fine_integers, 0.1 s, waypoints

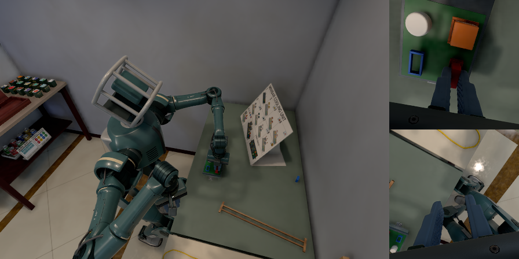R 302 -278 274, 0 0 -100, -74 -67 1, 31. L 415 86 57, 0 0 -100, 100 1 0, 10. Base. Camera 492 -600 1011, -20 69 -69, 97 26 -2
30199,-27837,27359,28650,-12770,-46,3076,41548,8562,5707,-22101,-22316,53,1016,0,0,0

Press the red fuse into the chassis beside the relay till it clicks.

30186,-27884,27352,28715,-12686,-24,3076,41554,8534,5703,-22115,-22335,78,0,-5,6,1
